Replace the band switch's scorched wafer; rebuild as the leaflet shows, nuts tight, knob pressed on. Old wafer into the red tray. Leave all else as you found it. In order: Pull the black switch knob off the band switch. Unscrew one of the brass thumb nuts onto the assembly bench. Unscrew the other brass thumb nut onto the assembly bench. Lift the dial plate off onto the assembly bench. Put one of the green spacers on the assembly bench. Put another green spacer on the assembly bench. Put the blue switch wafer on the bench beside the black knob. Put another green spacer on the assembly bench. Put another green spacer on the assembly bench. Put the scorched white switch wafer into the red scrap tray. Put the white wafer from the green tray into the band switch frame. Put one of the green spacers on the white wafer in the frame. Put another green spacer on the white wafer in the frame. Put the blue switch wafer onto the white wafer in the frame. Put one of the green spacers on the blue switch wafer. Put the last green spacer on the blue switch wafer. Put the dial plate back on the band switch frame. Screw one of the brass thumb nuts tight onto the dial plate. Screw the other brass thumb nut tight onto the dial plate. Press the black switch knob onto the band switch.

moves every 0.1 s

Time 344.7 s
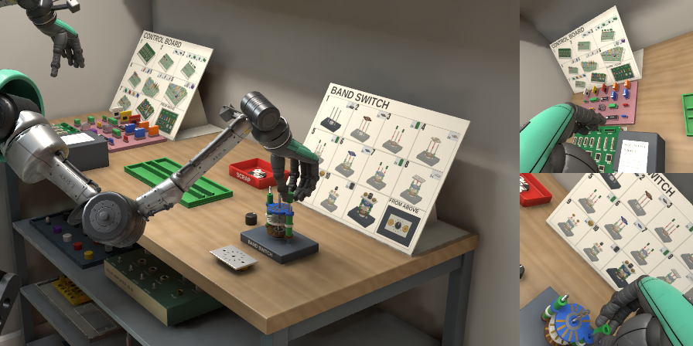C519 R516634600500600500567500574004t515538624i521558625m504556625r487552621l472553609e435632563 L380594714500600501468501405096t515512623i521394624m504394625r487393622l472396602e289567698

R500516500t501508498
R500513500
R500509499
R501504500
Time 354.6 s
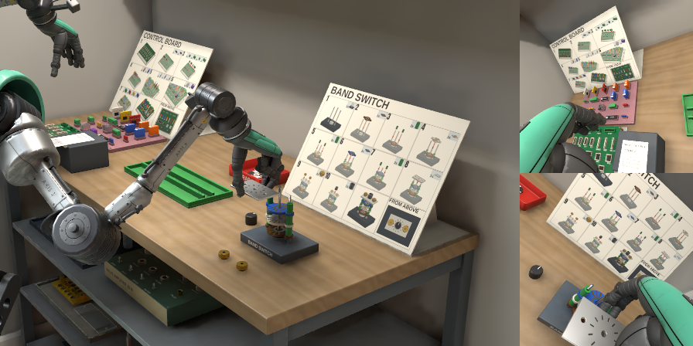C519 R501627598499600500580501560049t515514624i524578625m506578625r490543556l478542551e424634552 L380594714500600501468501405096t515512623i521394624m504394625r487393622l472396602e289567698

R537495530500500499500
R529499523
R518505514
R508510507
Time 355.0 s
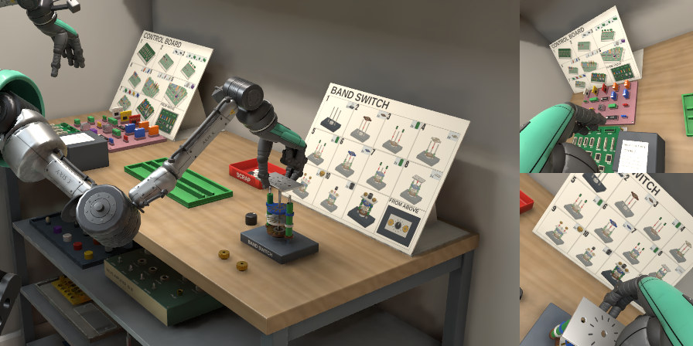C519 R511628606499600500580501560049t515514624i524578625m506578625r490543556l478542551e434627556 L380594714500600501468501405096t515512623i521394624m504394625r487393622l472396602e289567698

R502508502
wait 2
R500500500
hold
R501501500
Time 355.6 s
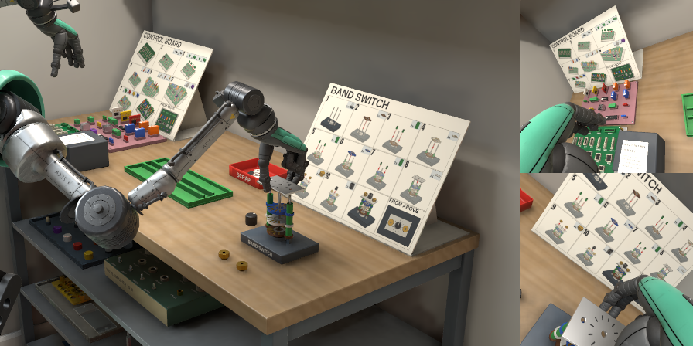C519 R511629607500600500580500560049t515514624i524578625m506578625r490543556l478542551e433628556 L380594714500600501468501405096t515512623i521394624m504394625r487393622l472396602e289567698

R501501501
R501501501
hold
R500501500
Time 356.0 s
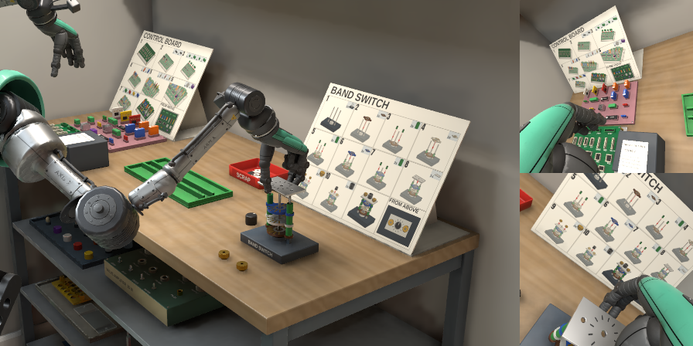C519 R512630607500600500580500560049t515514624i524578625m506578625r490543556l478542551e433628557 L380594714500600501468501405096t515512623i521394624m504394625r487393622l472396602e289567698

hold
R500501500
hold
R500502500
R500500500
R500499500
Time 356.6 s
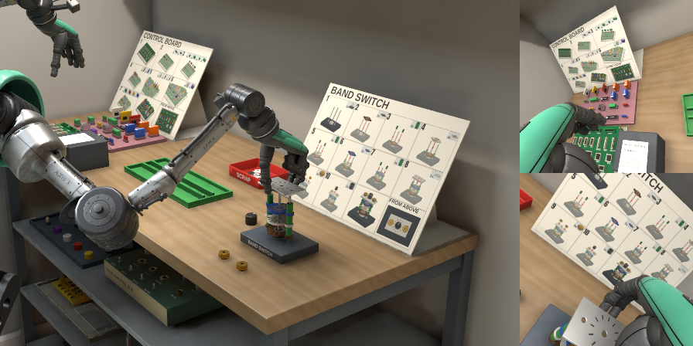C519 R512630607500600501580500560049t514514624i524578625m506578625r490543556l478542551e433628557 L380594714500600501468501405096t515512623i521394624m504394625r487393622l472396602e289567698

hold
hold
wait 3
R499501500499499500500
hold
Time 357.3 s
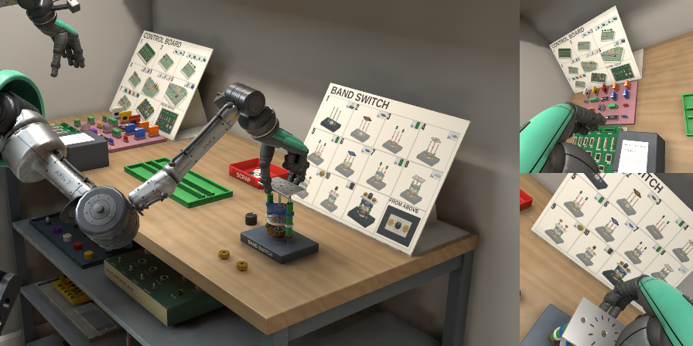C519 R512630607500600500580500561049t514514624i524578625m506578625r490543556l478542551e433628557 L380594714500600501468501405096t515512623i521394624m504394625r487393622l472396602e289567698

R499501500
R500499500
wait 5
R499499500
R499498500
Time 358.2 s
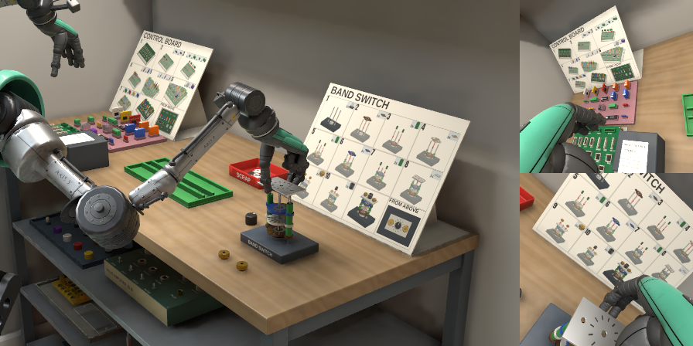C519 R512630607500600500579501561049t514514624i524578625m506578625r490543556l478542551e433628557 L380594714500600501468501405096t515512623i521394624m504394625r487393622l472396602e289567698

hold
R500498500
hold
hold
hold
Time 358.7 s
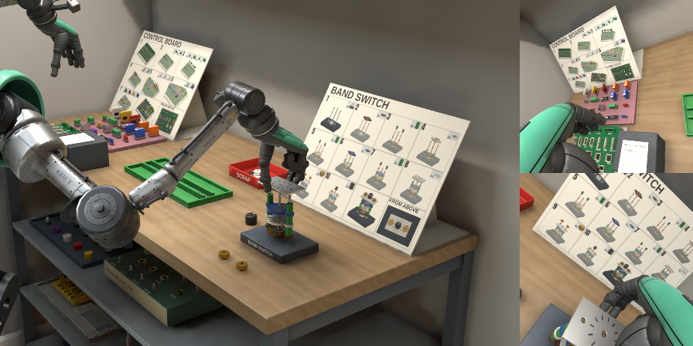C519 R512629607500600500579501561049t514514624i524578625m506578625r490543556l478542551e433628557 L380594714500600501468501405096t515512623i521394624m504394625r487393622l472396602e289567698

R501499499501501499500
R502500499501502499500
hold
hold
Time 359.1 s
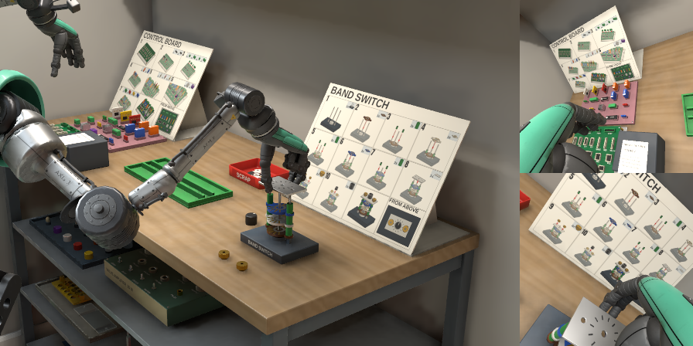C519 R512630607500600500580499560049t514514624i524578625m506578625r490543556l478542551e433628557 L380594714500600501468501405096t515512623i521394624m504394625r487393622l472396602e289567698

R500501500
hold
R500501500
hold
R500501500
hold
R500500500
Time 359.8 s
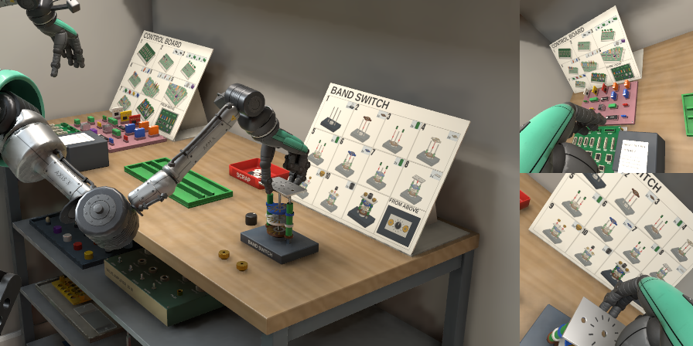C519 R512630607501600501580499560049t514514624i524578625m506578625r490543556l478542551e433628557 L380594714500600501468501405096t515512623i521394624m504394625r487393622l472396602e289567698

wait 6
R499500500
R499500500499500500500
R499501500
hold
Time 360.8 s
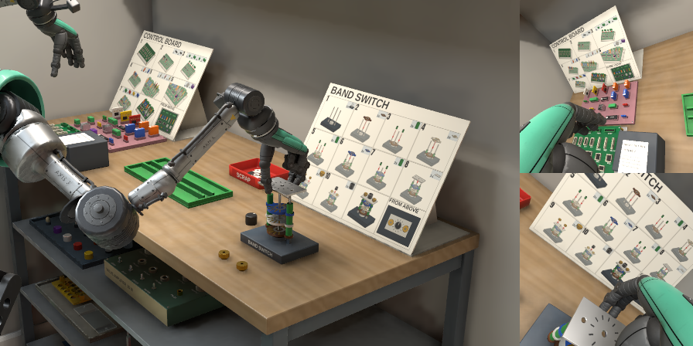C519 R512630607500600500580500560049t514514624i523578625m506578625r490543556l478542551e433628557 L380594714500600501468501405096t515512623i521394624m504394625r487393622l472396602e289567698

R500502500
hold
R500500500
hold
R500500500
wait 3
R500499500
hold
R500498500
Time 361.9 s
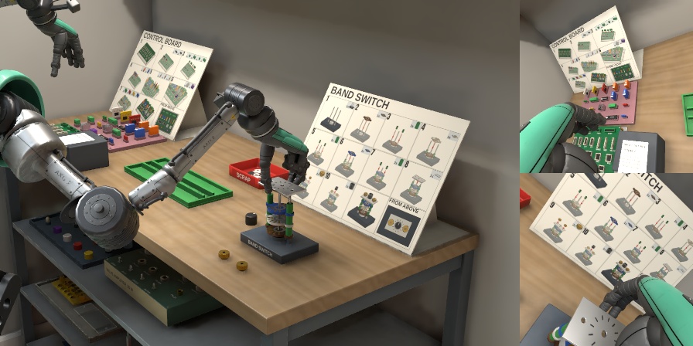C519 R512630607500600500580500560049t514514624i523578625m506578625r490543556l478542551e433628557 L380594714500600501468501405096t515512623i521394624m504394625r487393622l472396602e289567698

hold
R500498500
Rt502516498
hold
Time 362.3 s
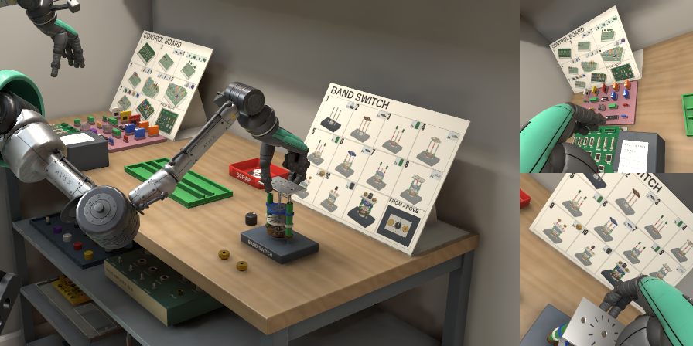C519 R512630607500600500580500560049t514514624i523578625m506578625r490543556l478542551e433628557 L380594714500600501468501405096t515512623i521394624m504394625r487393622l472396602e289567698

hold
R498499500500500501500
R496499500
R495499500501500501500
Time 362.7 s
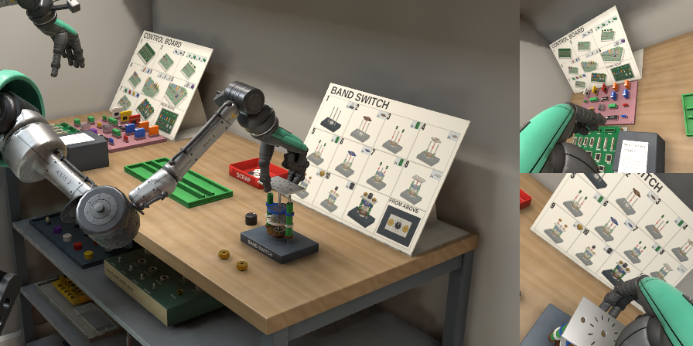C519 R512629607500600500580501560049t515514624i523578625m506578625r490543556l478542551e433628557 L380594714500600501468501405096t515512623i521394624m504394625r487393622l472396602e289567698

hold
R499500500
R500501500
hold
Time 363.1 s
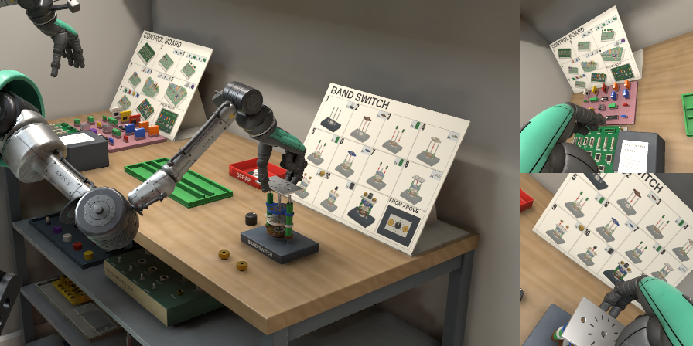C519 R511630607499600500580500559049t515514624i523578625m506578625r490543556l478542551e433629557 L380594714500600501468501405096t515512623i521394624m504394625r487393622l472396602e289567698

R499501499
R499501499
R500501500
R500501500
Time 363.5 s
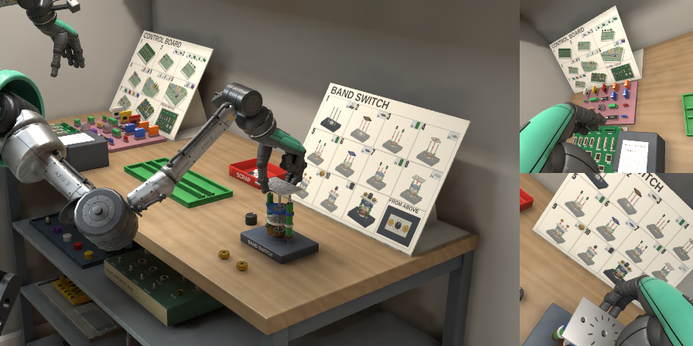C519 R511630607499600501580500559049t515514624i524578625m506578625r490543556l478542551e433629557 L380594714500600501468501405096t515512623i521394624m504394625r487393622l472396602e289567698

R500499500
hold
R500500500
hold
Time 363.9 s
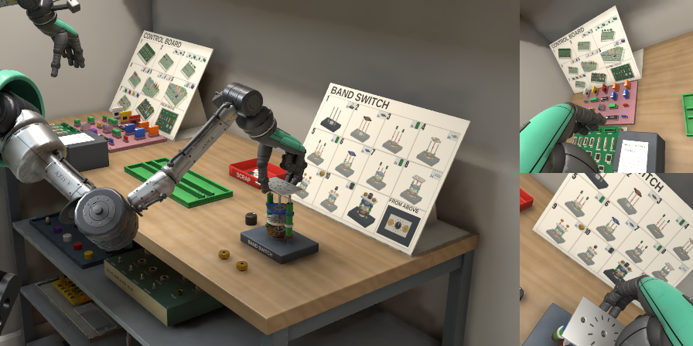C519 R511630607499600500580501559049t515514624i524578625m506578625r490543556l478542551e433629557 L380594714500600501468501405096t515512623i521394624m504394625r487393622l472396602e289567698

hold
hold
hold
R500500500
R501501500499500499500t500516498m500493499
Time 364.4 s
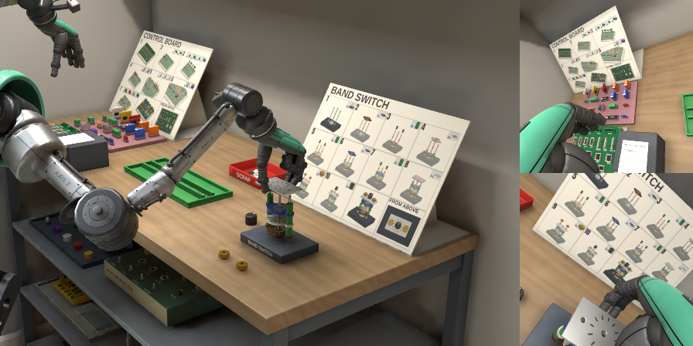C519 R511630607499600500580500559049t515514624i523578625m506578625r490543556l478542551e433629557 L380594714500600501468501405096t515512623i521394624m504394625r487393622l472396602e289567698

hold
R500501500
hold
R500501500
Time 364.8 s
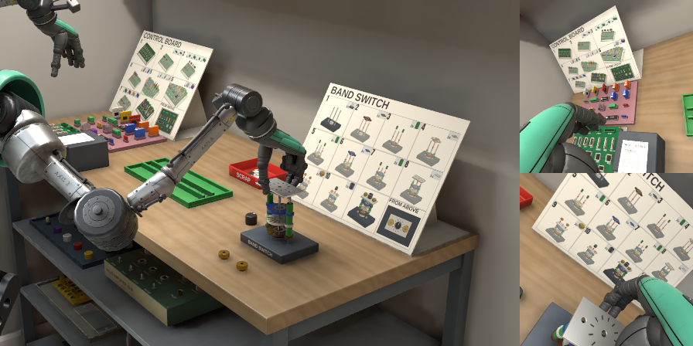C519 R511631607500600500580500559049t514514624i524578625m507579625r490543556l478542551e432629556 L380594714500600501468501405096t515512623i521394624m504394625r487393622l472396602e289567698

hold
hold
R499500500
R499501500
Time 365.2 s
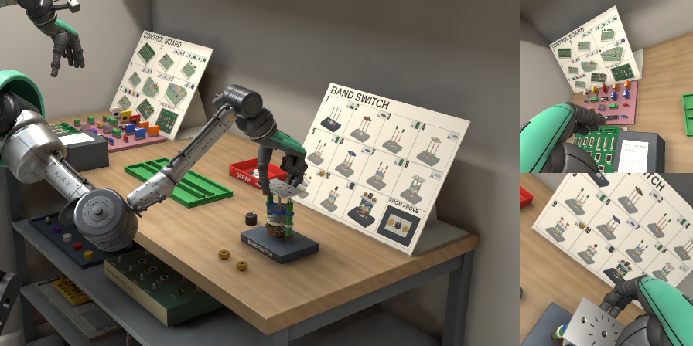C519 R511631607500600500580500559049t514514624i524578625m507579625r490543556l478542551e432629556 L380594714500600501468501405096t515512623i521394624m504394625r487393622l472396602e289567698

hold
R500500500
R500500500
R500501500
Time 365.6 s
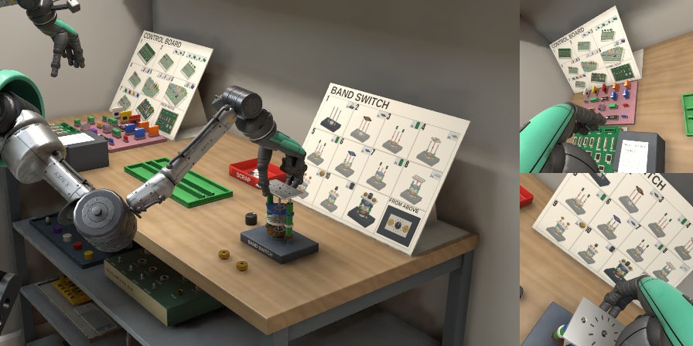C519 R511632607500600500580500559049t514514624i524578625m507579625r490543556l478542551e432629556 L380594714500600501468501405096t515512623i521394624m504394625r487393622l472396602e289567698

hold
R500501500
hold
hold
R499500500
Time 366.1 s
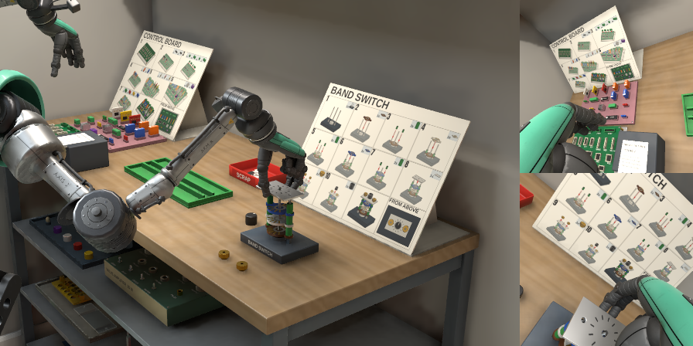C519 R511632607500600500580500560049t514514624i524578625m507579625r490543556l478542551e432630556 L380594714500600501468501405096t515512623i521394624m504394625r487393622l472396602e289567698

R499501500
R500501500
hold
R500500500
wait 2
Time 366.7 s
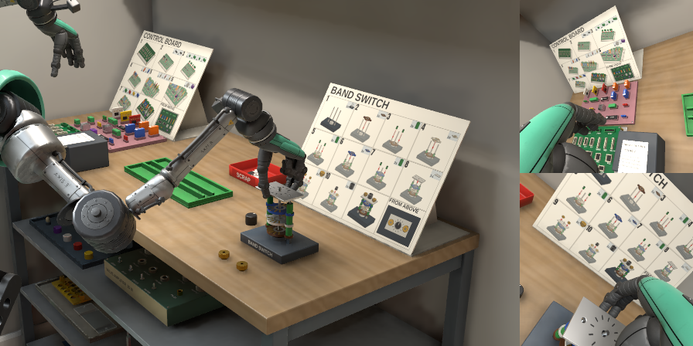C519 R511633607500600500580500560049t514514624i524578625m507579625r490543556l478542551e432630556 L380594714500600501468501405096t515512623i521394624m504394625r487393622l472396602e289567698

Rt502515498
hold
hold
R500503500
R499507500
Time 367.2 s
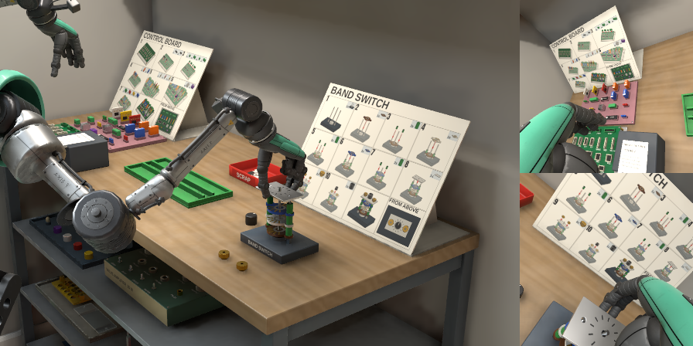C519 R511633607500600500580500559049t515514624i524578625m507578625r490543556l478542551e431630556 L380594714500600501468501405096t515512623i521394624m504394625r487393622l472396602e289567698

R499508500
R500506500
R500503500
hold
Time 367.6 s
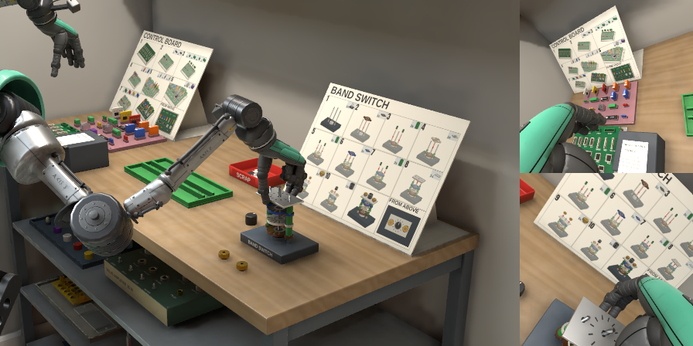C519 R511636607500600500580500559049t515514624i524578625m507578625r490543556l478542551e430631556 L380594714500600501468501405096t515512623i521394624m504394625r487393622l472396602e289567698

hold
Rt501512499i500495500m500494499
Rt500504500i500498500m500498500
Rt500499500i500501500m500501500
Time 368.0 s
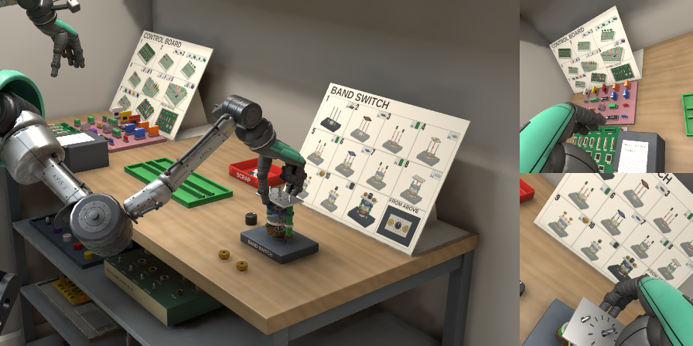C519 R511636607500600500580500559050t515514625i524579625m507579626r490543556l478542551e430631556 L380594714500600501468501405096t515512623i521394624m504394625r487393622l472396602e289567698

Rt500499500i500501500m500501500
Rt500498500i500502500m500502500
Rt500498500i500502500m500502500
Rt500497500i500503500m500503500
Rt500498500r500499502l500499501
R500498500i500503500m500503500r500497503l500500503
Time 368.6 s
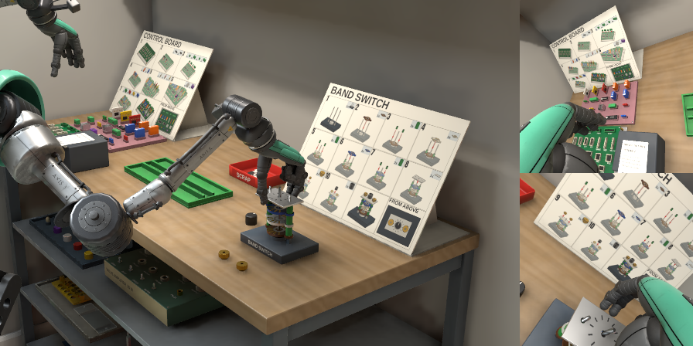C519 R511636607500600500580500560058t514510625i524583625m507583626r490542557l478541551e430631556 L380594714500600501468501405096t515512623i521394624m504394625r487393622l472396602e289567698

R500490500t501497500i500504500m500504500r500498506l500499504
R499481499t501503500i500497500m500497500r500498509l501498508
R494475497t500509500i500490500m500490500
R487475494t500512500i500488500m500488500r500500504
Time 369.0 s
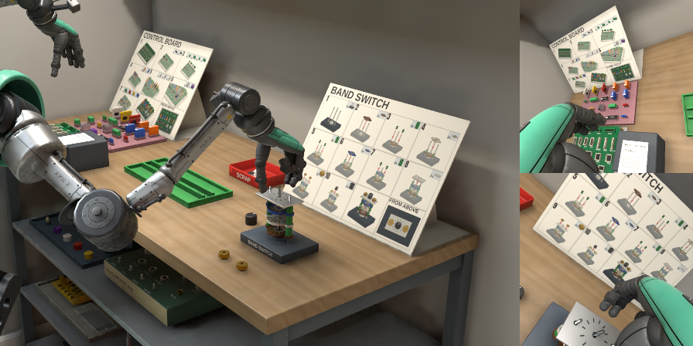C519 R509628606500600500580500560049t515514625i524578626m507578626r490540566l479539559e432629557 L380594714500600501468501405096t515512623i521394624m504394625r487393622l472396602e289567698

R473485487500499500500t500511500i500488500m500487500
R459498480t500509500i500494500m500494500
R451509476t500503500i500495500m500495500
R451515476t500504500e460526486
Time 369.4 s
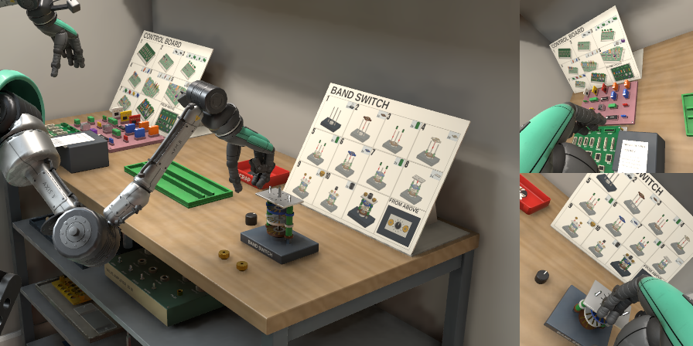C519 R493628598501600500580499560031t515523625i524569626m507569626r490540566l479539560e424636553 L380594714500600501468501405096t515512623i521394624m504394625r487393622l472396602e289567698

R461524481t500503499i500496499m499497499l500500499
R472533487500499501500t500502500i500499500m499500500
R485540493
R493541497m500501500
